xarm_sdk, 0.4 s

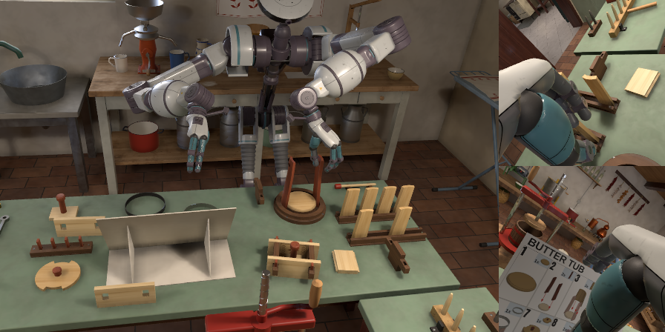R 776 -431 313, 39 -13 -91, 90 -15 40, 119, tips 21 -14 152, 30 130 154, 6 130 155. L 735 33 261, 1 1 -100, -67 -74 -1, 30, tips 21 -33 154, 33 -83 155, 9 -83 155. Base. Camera 2054 -514 1121, -83 17 -54, 17 98 5
right.set_servo_cartesian([776.3, -431.4, 312.6, 156.1, 3.4, 79.3])
right.set_gripper_position(850)
right.move_thumb(21.4, -13.6, 151.9)
right.move_index(29.9, 129.6, 153.6)
right.move_middle(5.8, 130.3, 154.5)
left.set_servo_cartesian([735.0, 33.1, 261.0, -179.2, -0.2, -42.2])
left.set_gripper_position(212)
left.move_thumb(20.9, -32.9, 153.6)
left.move_index(33.5, -82.9, 154.8)
left.move_middle(9.3, -82.9, 154.7)
base.move(0.0, 0.0, 0.0)

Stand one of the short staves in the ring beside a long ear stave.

right.set_servo_cartesian([776.7, -430.8, 312.3, 156.2, 3.6, 79.2])
right.move_thumb(21.2, -13.5, 151.9)
right.move_middle(5.7, 130.2, 154.5)
left.set_servo_cartesian([758.0, 105.1, 226.1, -180.9, -0.4, -69.6])
left.set_gripper_position(242)
left.move_thumb(20.9, -31.5, 153.4)
left.move_index(33.4, -84.5, 154.8)
left.move_middle(9.3, -84.9, 154.7)
